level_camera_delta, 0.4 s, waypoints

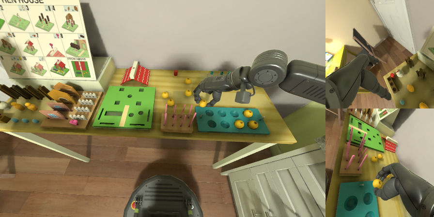R 167 376 298, 0 100 1, -81 0 59, 26, tips 15 26 124, 24 67 125, 6 67 125, -10 41 61, -22 40 55. L -712 286 273, 0 100 0, 99 0 -11, 96, tips 15 12 123, 21 -106 124, 4 -106 125, -13 -107 122, -28 -104 102. Base. Camera 1243, 0 82 58, 100 0 0

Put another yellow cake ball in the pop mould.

R579505434499499500485t501504499i499498500m500498499r500500500l500500500 L500500500 B500500500
